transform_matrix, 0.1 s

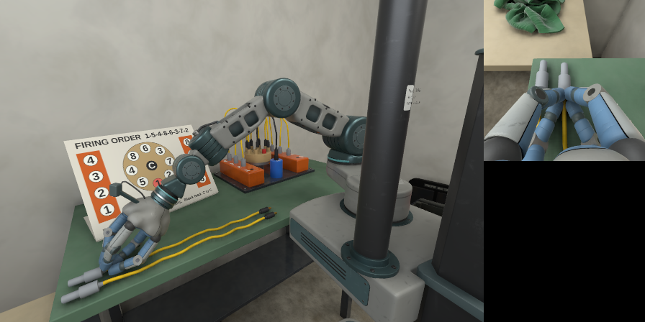R 195 615 27, -15 74 -66, 79 -32 -53, 6, tips 0 -9 159, 12 0 159, 0 16 160, -16 0 160. Base. Camera -284 476 355, 90 -33 -27, -36 -93 -5
matrix: 0.598 0.787 -0.150 0.195 0.600 -0.316 0.735 0.615 0.531 -0.530 -0.661 0.027; gripper: 0.006; thumb: 0.000 -0.009 0.159; index: 0.012 0.000 0.159; middle: 0.000 0.016 0.160; ring: -0.016 0.000 0.160
base: 0.000 0.000 0.000

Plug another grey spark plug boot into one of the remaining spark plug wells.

matrix: 0.598 0.787 -0.150 0.195 0.600 -0.316 0.735 0.615 0.531 -0.530 -0.661 0.026; gripper: 0.000; thumb: 0.000 -0.003 0.158; index: 0.003 0.000 0.157; middle: 0.000 0.012 0.157; ring: -0.012 0.000 0.158
